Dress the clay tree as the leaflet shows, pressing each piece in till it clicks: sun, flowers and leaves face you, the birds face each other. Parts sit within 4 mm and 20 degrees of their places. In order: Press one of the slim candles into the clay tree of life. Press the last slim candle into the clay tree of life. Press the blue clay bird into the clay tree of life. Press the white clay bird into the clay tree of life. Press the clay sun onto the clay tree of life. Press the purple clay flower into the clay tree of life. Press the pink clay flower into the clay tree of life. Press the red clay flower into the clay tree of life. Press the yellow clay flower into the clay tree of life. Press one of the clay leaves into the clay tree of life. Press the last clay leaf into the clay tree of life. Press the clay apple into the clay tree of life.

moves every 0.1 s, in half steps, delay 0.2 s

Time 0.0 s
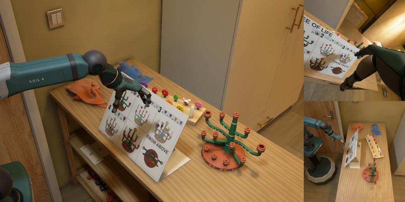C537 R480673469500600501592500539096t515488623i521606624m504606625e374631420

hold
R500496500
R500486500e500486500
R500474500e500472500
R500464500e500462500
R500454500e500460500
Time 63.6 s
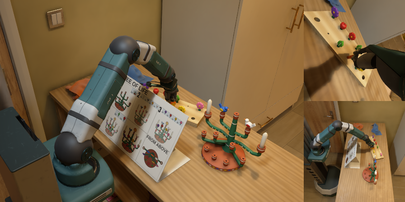C537 R523737550501598479540518590000t533578595i529609623m505540564e476623477

R502462501i500502496
R498462508503500499500i501499500
R496476526507500497500i501497502
R491488541510500495500i500497503
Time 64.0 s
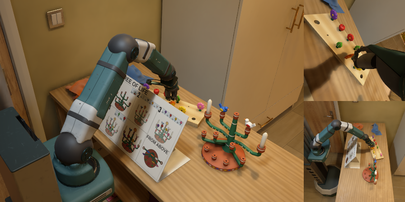C537 R523730550502598480541518590000t533578595i528612618m505540564e474620475

R490494548512498496500i500497503
R491496546513498494500i500499501
R491498546513498494500
R491498537512498496500i500501500
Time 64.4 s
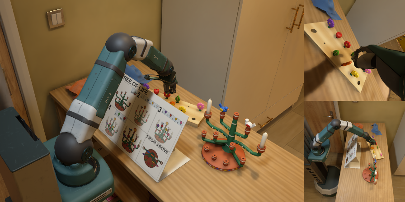C537 R521728560505599488540509591000t533578595i529609622m505540564e473621477

R496498518
hold
R498500499
hold
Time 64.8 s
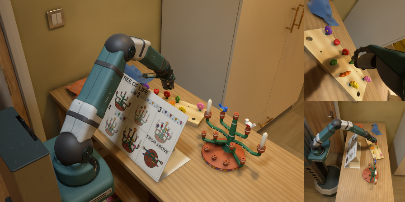C537 R521727565507600494539503592000t533578595i529610621m505540564e472622479

hold
hold
Rt500495506i499499500m500499503
Rt498476521i497498501m500499520
Rt490440531i494497502m499523550
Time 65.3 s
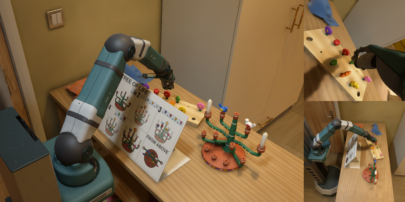C537 R520728565507600494539503592000t533577596i528610622m505540565e472622479

Rt487426523i494497503m499554555
Rt486440508m499564537
Rt490463497i498498501m500545511
Rt495483496m500521500
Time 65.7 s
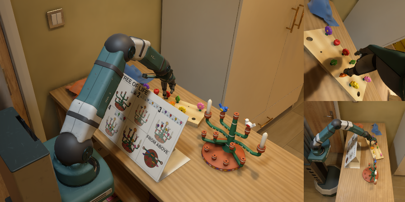C537 R520728565507600494539503592085t519500626i522606624m504594627e472622479

hold
Rt499505500i500496501m500497499
Rt499515501i500488501m500489499
Ri500486501m500489500
